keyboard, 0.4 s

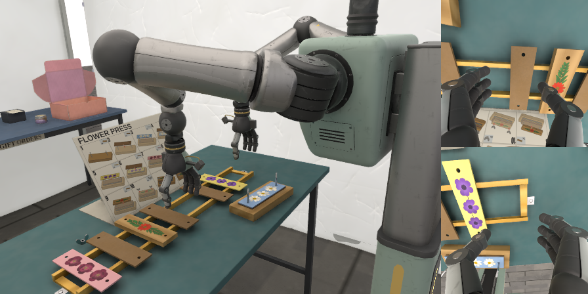R 76 438 1237, 2 100 2, 56 -3 83, 83, tips 0 -52 145, 23 50 146, 0 49 147, -23 50 146. L -138 459 911, 1 100 2, -59 2 -81, 83, tips 0 51 145, 23 -50 147, 0 -50 147, -23 -50 147. Base. Camera 554, -1 32 95, 100 3 0

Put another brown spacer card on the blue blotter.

L> a17 f27 s7 q1
